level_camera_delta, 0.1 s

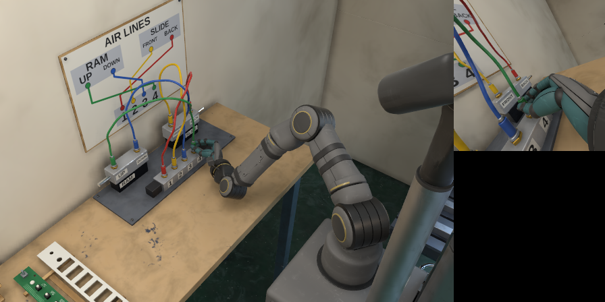R -99 980 1082, -87 14 47, 47 -9 88, 7, tips 17 30 104, 16 49 106, 3 48 106. Base. Camera 1900, 0 68 73, 100 0 0

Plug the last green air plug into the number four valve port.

R499498501499500500493t500530484i500478489m501489495 B500500500
